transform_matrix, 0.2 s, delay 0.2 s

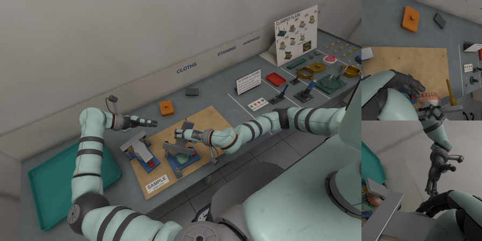R 396 83 208, 55 18 -81, 57 63 53, 47, tips 12 10 105, 22 69 105, 5 69 105. L 471 171 298, -59 -80 -9, -44 24 86, 66, tips 13 0 104, 20 -78 105, 5 -78 105. Base. Camera 63 234 827, 54 -25 -80, -50 -86 -8
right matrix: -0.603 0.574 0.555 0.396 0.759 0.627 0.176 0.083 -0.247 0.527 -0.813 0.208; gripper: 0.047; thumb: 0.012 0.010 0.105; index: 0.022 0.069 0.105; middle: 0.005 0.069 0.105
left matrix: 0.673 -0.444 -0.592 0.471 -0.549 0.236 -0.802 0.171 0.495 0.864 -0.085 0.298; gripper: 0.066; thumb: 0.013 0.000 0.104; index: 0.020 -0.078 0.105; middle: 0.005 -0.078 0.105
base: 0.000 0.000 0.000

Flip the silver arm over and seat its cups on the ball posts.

right matrix: -0.531 0.728 0.434 0.395 0.847 0.451 0.281 0.086 0.009 0.517 -0.856 0.199; gripper: 0.032; thumb: 0.016 0.048 0.093; index: 0.019 0.049 0.101; middle: 0.005 0.052 0.101
left matrix: 0.672 -0.444 -0.593 0.471 -0.551 0.236 -0.801 0.171 0.495 0.864 -0.086 0.298; thumb: 0.012 0.001 0.104
